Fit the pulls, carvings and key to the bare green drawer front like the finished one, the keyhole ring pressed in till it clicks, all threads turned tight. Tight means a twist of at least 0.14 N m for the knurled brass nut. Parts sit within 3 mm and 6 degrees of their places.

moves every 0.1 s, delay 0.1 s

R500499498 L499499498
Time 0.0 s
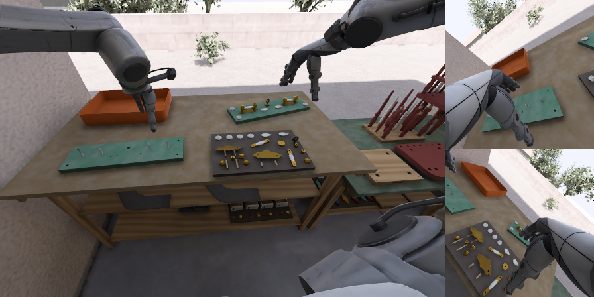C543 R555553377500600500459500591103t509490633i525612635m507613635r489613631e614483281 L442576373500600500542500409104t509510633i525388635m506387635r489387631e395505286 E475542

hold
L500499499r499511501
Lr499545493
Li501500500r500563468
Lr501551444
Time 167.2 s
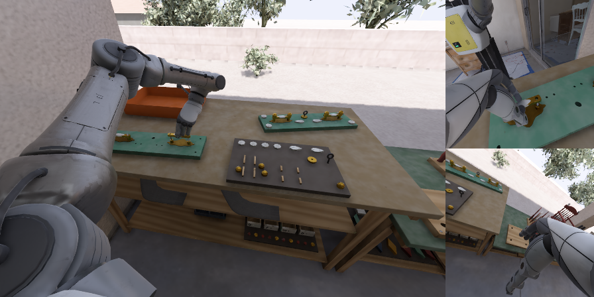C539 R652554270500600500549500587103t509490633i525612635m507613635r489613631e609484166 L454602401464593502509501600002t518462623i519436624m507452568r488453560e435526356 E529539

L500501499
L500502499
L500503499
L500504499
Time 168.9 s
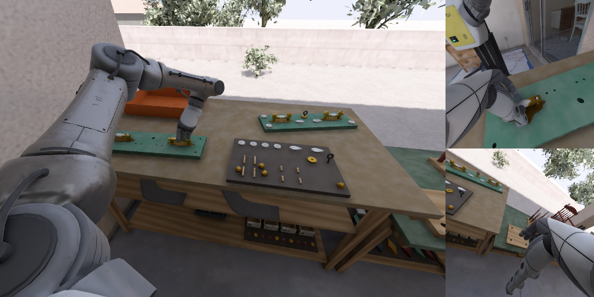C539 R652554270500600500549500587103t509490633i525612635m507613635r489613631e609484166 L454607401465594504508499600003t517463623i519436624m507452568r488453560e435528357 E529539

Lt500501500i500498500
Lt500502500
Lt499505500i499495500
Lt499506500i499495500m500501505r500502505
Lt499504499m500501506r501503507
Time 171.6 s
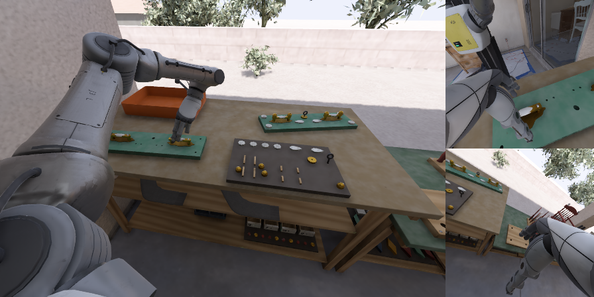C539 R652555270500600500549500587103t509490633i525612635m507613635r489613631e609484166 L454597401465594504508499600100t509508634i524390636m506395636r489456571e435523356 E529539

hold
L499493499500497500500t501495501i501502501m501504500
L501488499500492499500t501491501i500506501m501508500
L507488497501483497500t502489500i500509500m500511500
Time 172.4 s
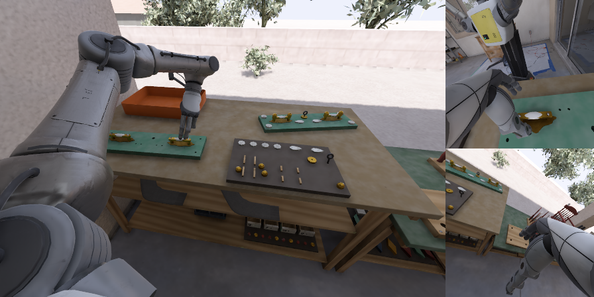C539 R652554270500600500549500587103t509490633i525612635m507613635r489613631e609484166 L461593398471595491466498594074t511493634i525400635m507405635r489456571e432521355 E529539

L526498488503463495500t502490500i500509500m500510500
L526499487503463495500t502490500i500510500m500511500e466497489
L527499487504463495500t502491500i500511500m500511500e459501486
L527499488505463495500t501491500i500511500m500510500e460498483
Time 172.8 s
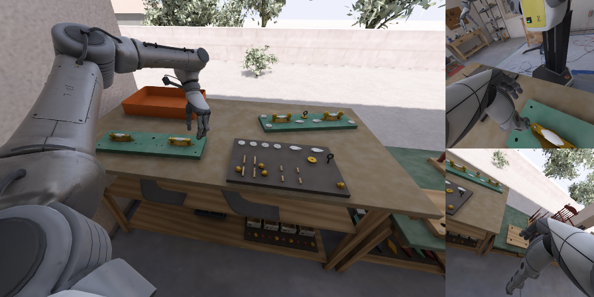C539 R652555270500600500549500587103t509490633i525612635m507613635r489613631e609484166 L474593393484597483422498563049t514480634i525412635m507419635r489456571e419519350 E529539

L527499487505463496500t501492500i500511500m500505500e466491481
L527499487505463497500t500498500i500510500m500503500e471486480
L527498487506463498500t500498500i500505500e477482480
L527499486507463499500t500501500i501500500
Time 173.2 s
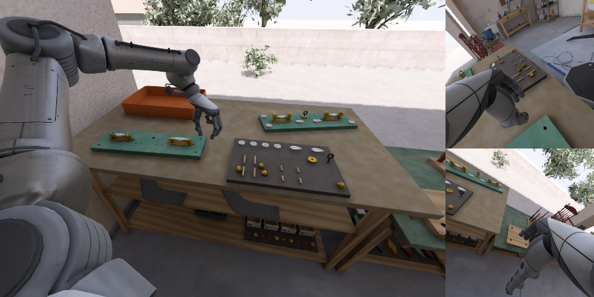C539 R652555270500600500549500587103t509490633i525612635m507613635r489613631e610484166 L486593389496599485401498513031t515473634i525426635m507426635r489456571e407513342 E529539

L527500486506465499500t500495499i500501500m500504499r500500499
L523499488505472499500t500499500m500501500r500500501e506472489
L517498491504480499500t500497500i500503500m500502500r500501500e515470492
L513499493504483500500t500501501i500501500m500498500r500500501e519470494
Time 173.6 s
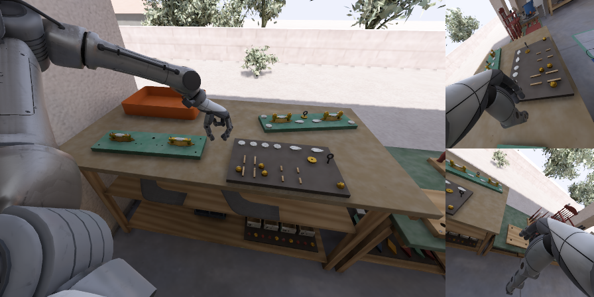C539 R652554270500600500549500587103t509490633i525612635m507613635r489613631e610484167 L496593385501600492405498467027t515471634i525427635m507429635r489456571e408502337 E529539

L512499494503484500500e518477496
L514499490502483501500e508495501
L518500488503480502500e495519509
L520500490504476501500e496529516
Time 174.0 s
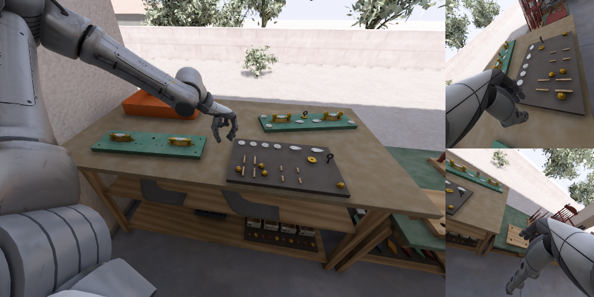C539 R652555270500600500549500587103t509490633i525612635m507613635r489613631e609484167 L502592382500600495417497445028t515471634i525428635m507427635r489456572e411499337 E529539

L529499489504478500500e510525520
L542498484502484500500e528519524
L550499480501491500500e542509523
L552499478e549499518
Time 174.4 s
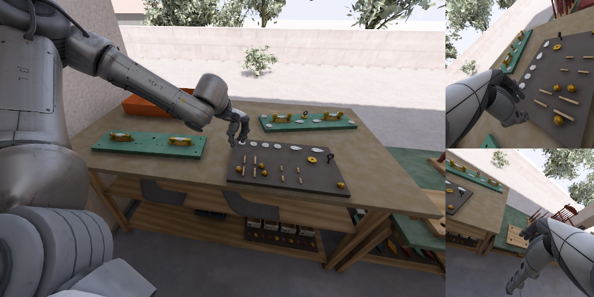C539 R652554270500600500549500587103t509490633i525612635m507613635r489613631e610484166 L517592376499600499435499424028t515471634i525428635m507427635r489456572e421507346 E529539

L552499478e552497514
L551498478e553497511
L551499478e553498508
L551499478e554498504
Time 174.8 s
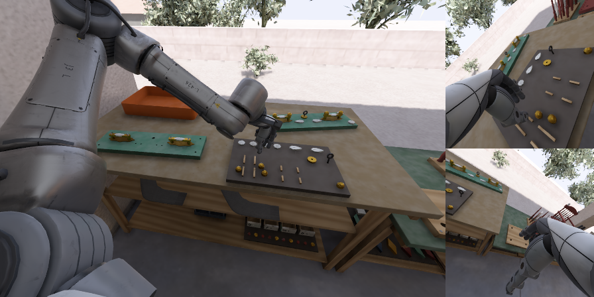C539 R652555270500600500549500587103t509490633i525612635m507613635r489613631e609484166 L539593367499600499436499423028t515471634i525428635m507427635r489456572e444505351 E529539

L551499479e554499501
L551499479e553500498
L551499479e553503496
L550499479e552503492
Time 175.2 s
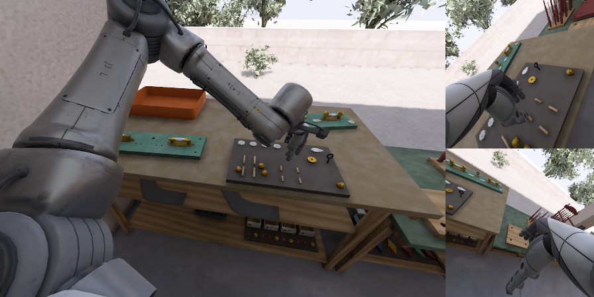C539 R652555270500600500549500587103t509490633i525612635m507613635r489613631e609484166 L562593358499600499436499423028t515471634i525428635m507427635r489456572e467505350 E529539

L550500479e552504489
L550501479e551506487
L545505481e546511488
L536511484e538515490
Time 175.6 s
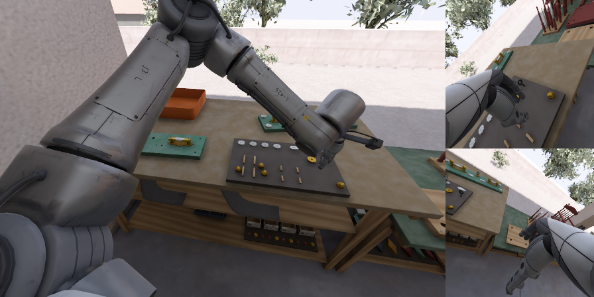C539 R652555270500600500549500587103t509490633i525612635m507613635r489613631e609484167 L584593349499600499436499423028t515471634i525428635m507427635r489456572e488507344 E529539

L522514490e526515494
L508513496e513513499
L500510500e504509502
L498505500
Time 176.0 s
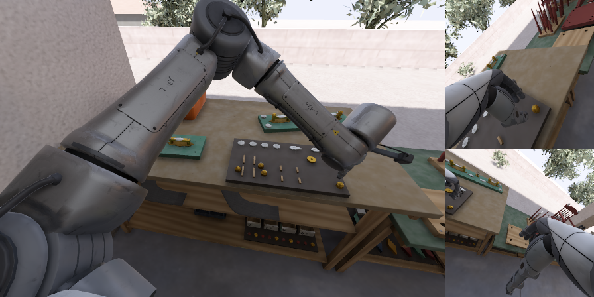C539 R651555270500600500549500587103t509490633i525612635m507613635r489613631e608484167 L592599346499600499436499423028t515471634i525428635m507427635r489456572e495511343 E529539

hold
hold
hold
hold
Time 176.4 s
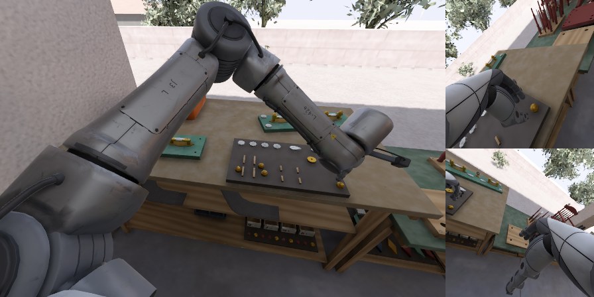C539 R651555270500600500549500587103t509490633i525612635m507613635r489613631e609484167 L592600346499600500436499423028t515471634i525428635m507427635r489456572e495512343 E529539

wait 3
L498499500
hold
hold
L499500500
L502503497
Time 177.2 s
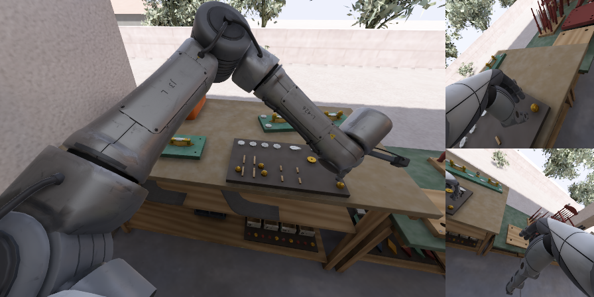C539 R651555270500600500549500587103t509490633i525612635m507613635r489613631e609484166 L592600346500600500436499423028t515471634i525428635m507427635r489456572e495512343 E529539

L505507495
L506515494
L504521496501500499500
L501519497
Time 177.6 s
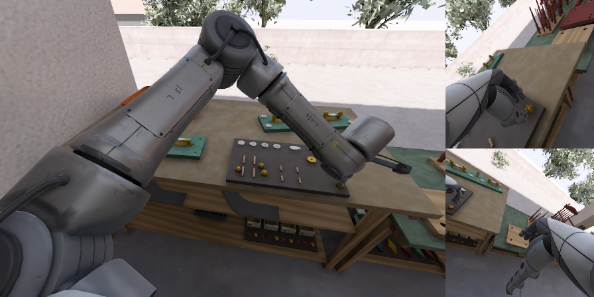C539 R651555270500600500549500587103t509490633i525612635m507613635r489613631e609484167 L595607344500600500436500423028t515471634i525428635m507427635r489456572e498517343 E529539

L499512499
L498507499
hold
L499500500
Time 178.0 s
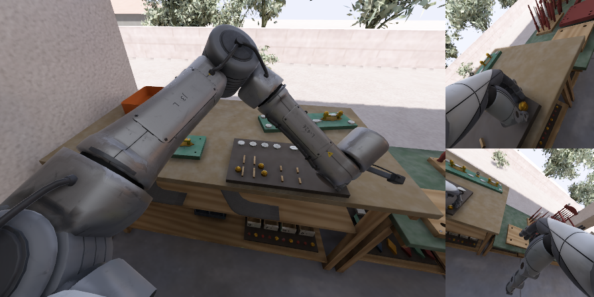C539 R651555270500600500549500587103t509490633i525612635m507613635r489613631e609484166 L595610344500600500436500423028t515472635i525428635m507427635r489456572e499520344 E529539

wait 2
Lt501497500i500502500m500501500
Lt501494500i500505500m500504500
Lm500504500
Lt501494500i500505500m500504500
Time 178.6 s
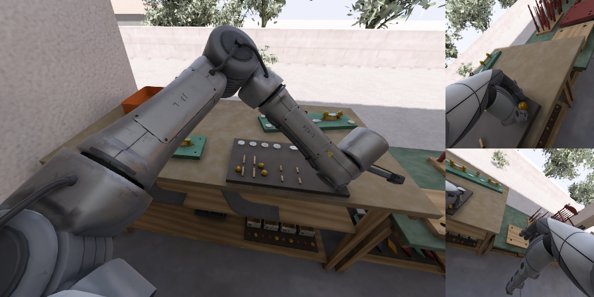C539 R651555270500600500549500587103t509490633i525612635m507613635r489613631e609484167 L595610344500600500436500423021t515468635i525432635m507430635r489456572e499520344 E529539

Lt501494499i500505500m500504500
Lt501493499i500505500m500504500
Lt500499499i500500499m500505500
Li500500499m500505500
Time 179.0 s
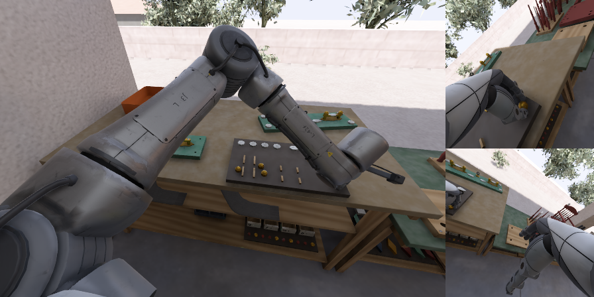C539 R652555270500600500549500587103t509490633i525612635m507613635r489613631e609484167 L595610344500600500436500423015t516466635i526435636m507435635r489456572e499520344 E529539

Lt500498500i500502500m500499500
Lt501492498i499505499m500501499r500500499
Lt501486496i499508498m500503498r500500497
Lt502484495i498509497m500506497r500500497
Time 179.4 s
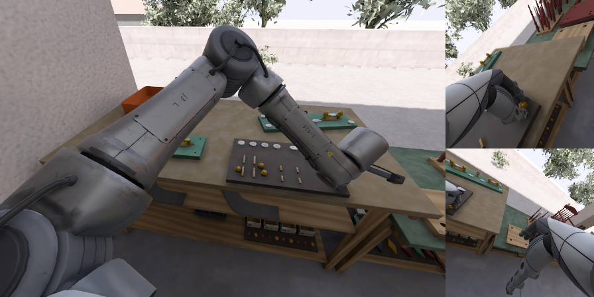C539 R651555270500600500549500587103t509490633i525612635m507613635r489613631e609484167 L595610344500600500436500423013t516464634i526435636m507436635r489456570e499520344 E529539

Lt501485495r500500497
Lt501486496r500500497
Lt501486496r500500497
Lt501486496r500500497
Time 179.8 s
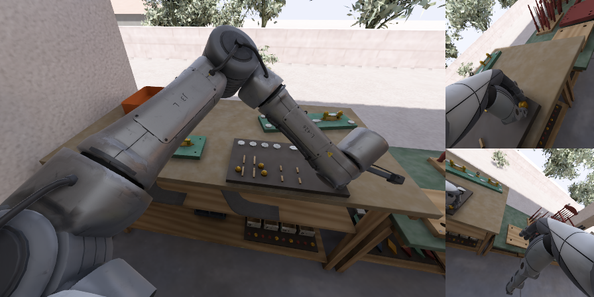C539 R651555270500600500549500587103t509490633i525612635m507613635r489613631e609484166 L595610344500600500436500423012t516464634i526435636m507437634r489456566e499520344 E529539

Lt501486496r500499497
L499496500t501486496r500499497
L499493500t501486496r500499497e501494497
L499488499t501486495
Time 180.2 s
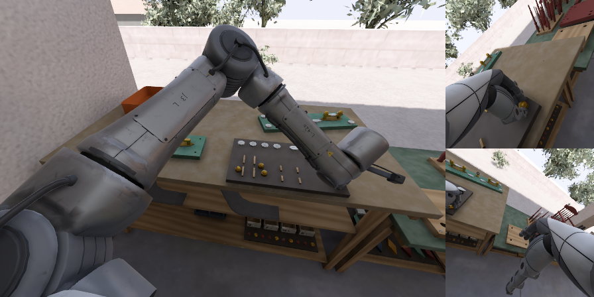C539 R651555270500600500549500587103t509490633i525612635m507613635r489613631e609484166 L595609344500600500436500423012t516464634i526435636m507437634r489455562e499519343 E529539

L499483499t501486495r500499498
L498482499t501486495
L498485500t501486496r500499499
L499490500t501486496
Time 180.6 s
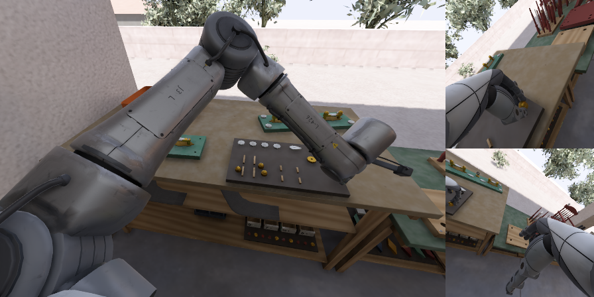C539 R651554270500600500549500587103t509490633i525612635m507613635r489613631e609484166 L595603344500600500436500423012t516464634i526435636m507437634r489454560e498514343 E529539

L499495500t501486496
Lt501486496
Lt501486496
Lt501486496m499504499
Lt501486496
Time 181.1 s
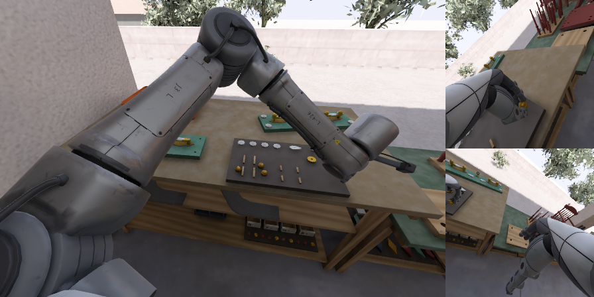C539 R651554270500600500549500587103t509490633i525612635m507613635r489613631e609484166 L595602344500600500436500423012t516464634i526435636m507437634r489454560e498514342 E529539

L499498499t501486496
L499492499t500486496
L496485500500499500500t500486496
L484480504500495500500t500486496e489484499
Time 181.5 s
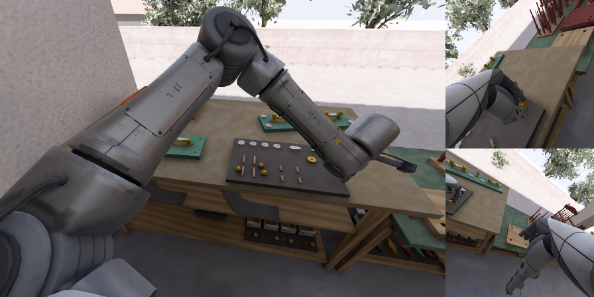C539 R651554270500600500549500587103t509490633i525612635m507613635r489613631e609484166 L595600344500600500436500423012t516464634i526435636m506437635r489454560e497512342 E529539

L469479509500490500500t500486496e479480502
L456484513500486500500t500486496e472482506
L448491515500483500500t500486496e469486507
L445497516500481500500t500486496m500504498e468489507
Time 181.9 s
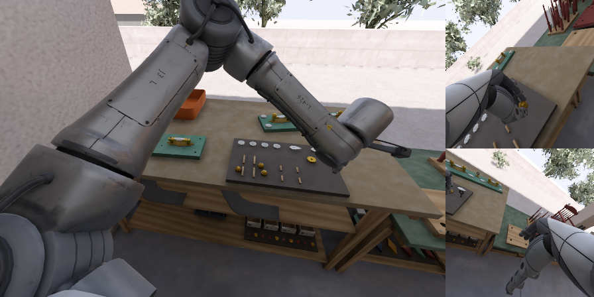C539 R651555270500600500549500587103t509490633i525612635m507613635r489613631e609484167 L581593348501600500449501414012t516464634i526435636m506437635r489454560e485504344 E529539

L445499516499481501500t500486495e469492506
L445499516499481501500t500486495e468492506
L444499516500480501500t500486495e469494505
L444499516500480501500t500486496e468495504
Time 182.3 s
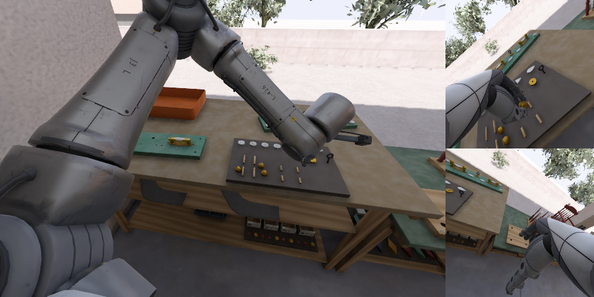C539 R652555270500600500549500587103t509490633i525612635m507613635r489613631e609484166 L558592355501600500475500403012t516464634i526435636m506437635r489454560e470500347 E529539

L444500517500481501500t499486496e468496503
L444500517500481501500t499486496e467496502
L444500516500480501500t499486496e467497501
L445500516500480501500t499486496e467499500
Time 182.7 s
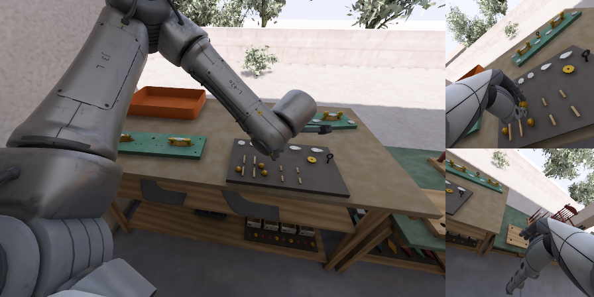C539 R652555270500600500549500587103t509490633i525612635m507613635r489613631e609484166 L535593362501600500503500400012t516464634i526435636m506437635r489454560e455499348 E529539

L444500516500481501500t499486495e465500499
L444499516500481501500t499486495e464500498
L444499516500480501500t499486496e465501496
L444500516500480501500t499486496e465503495
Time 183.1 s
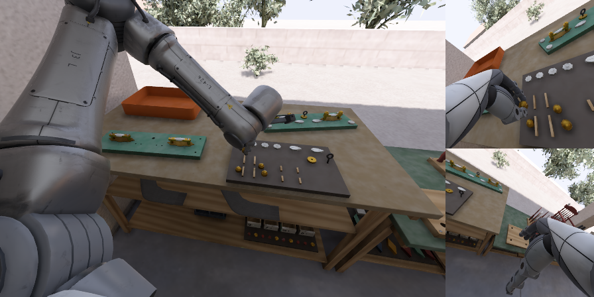C539 R652555270500600500549500587103t509490633i525612635m507613635r489613631e609484166 L512592369501600500531500405012t516464634i526435636m506437635r489454560e439499347 E529539

L444500517500480501500t499486496e464504494
L445500516500481501500t499486496e465506494
L445500516500481501500t499486496e462512494
L444500516500480501500t499486496e460516494
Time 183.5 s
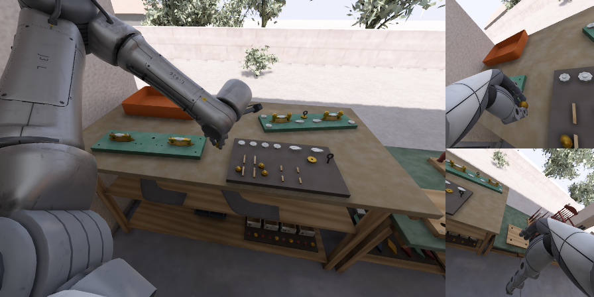C539 R652555270500600500549500587103t509490633i525612635m507613635r489613631e609484166 L489592376501600500557500418012t516464634i526435636m506437635r489454560e422502344 E529539

L444500517500480501500t499486496e465514492
L444500517500481501500t499486496e468510489
L445500516500481501500t498486495e470507487
L445499515501481501500t498486495
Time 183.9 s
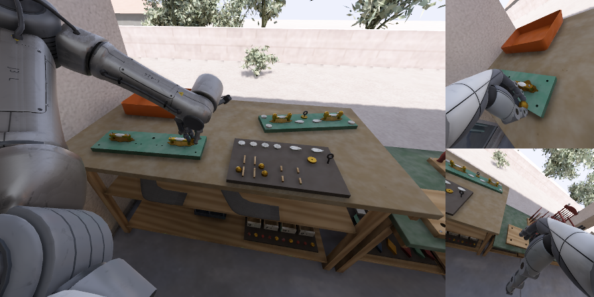C539 R652555270500600500549500587103t509490633i525612635m507613635r489613631e609484166 L465593383500600499578499437012t516464634i526435636m506437635r489454560e407507338 E529539

L446499515501481501500t498486496
L446499516500480500500t498486496i499510497e475514489
L446499516500480500500t498486496
L445500516500481501500t498486496
